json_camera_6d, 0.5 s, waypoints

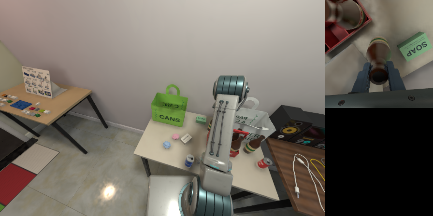R 427 67 857, -1 72 69, -68 -51 53, 27. Base. Head 1 44. Camera 1528, 0 -72 -69
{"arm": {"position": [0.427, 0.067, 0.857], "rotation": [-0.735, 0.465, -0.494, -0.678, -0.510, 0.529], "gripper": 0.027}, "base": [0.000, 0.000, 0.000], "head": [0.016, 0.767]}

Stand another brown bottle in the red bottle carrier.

{"arm": {"position": [0.399, -0.055, 0.719], "rotation": [-0.609, 0.530, -0.590, -0.793, -0.419, 0.442], "gripper": 0.013}, "base": [0.000, 0.000, 0.000], "head": [0.016, 0.767]}
